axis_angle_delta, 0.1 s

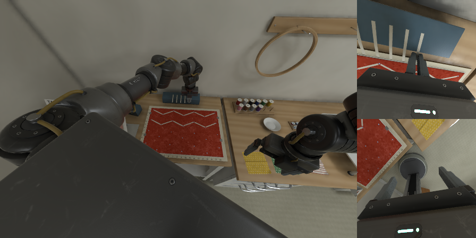R 355 -155 1108, 0 0 -100, 0 -100 0, 110. L 671 294 861, 6 0 -100, 47 -88 3, 6. Base. Head 32 56. Camera 111 37 1520, 47 30 -83, 53 -85 0

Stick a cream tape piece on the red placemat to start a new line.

right position: 0.0 0.1 0.0
left position: 0.0 0.1 0.0; gripper: 0.3
base: 0.0 0.0 0.0
